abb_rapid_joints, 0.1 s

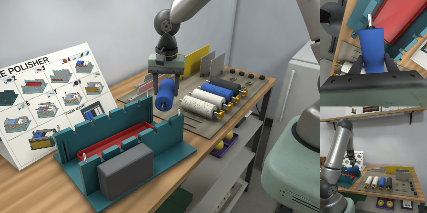R joints 20 31 39 111 -27 47 -87, 504 90 989, 0 0 -100, 86 51 0, 55. Torso joints 574. Base. Camera 35 725 1408, 53 -67 -52, -79 -61 0
MoveAbsJ [20.3,31.3,39.2,111.2,-26.7,46.7,-86.8], vmax, fine, tool0;
g_MoveTo 55.3;
Set_torso [574.1];
Set_base [0.0,0.0,0.0];

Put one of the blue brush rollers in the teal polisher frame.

MoveAbsJ [20.9,32.1,41.8,110.0,-28.1,48.4,-93.7], vmax, fine, tool0;
g_MoveTo 45.3;
